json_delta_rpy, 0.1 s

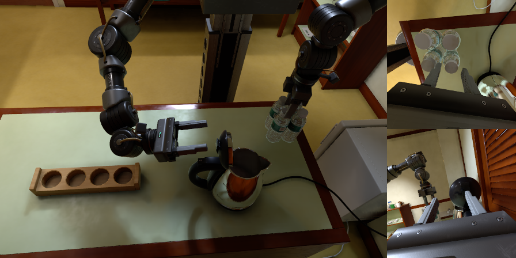R 633 -237 1047, 13 95 28, 99 -13 1, 64. L 489 71 970, 0 0 -100, 95 -32 0, 48. Camera 998 -327 1568, -59 11 -80, 10 99 5

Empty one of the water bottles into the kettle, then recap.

{"right": {"position": {"x": -18.3, "y": 2.8, "z": -3.3}, "rotation": {"roll": -4.2, "pitch": 0.7, "yaw": -0.3}}, "left": {"position": {"x": -0.3, "y": 0.4, "z": -4.1}, "rotation": {"roll": 0.0, "pitch": 0.1, "yaw": 0.1}, "grip": 0.07}}
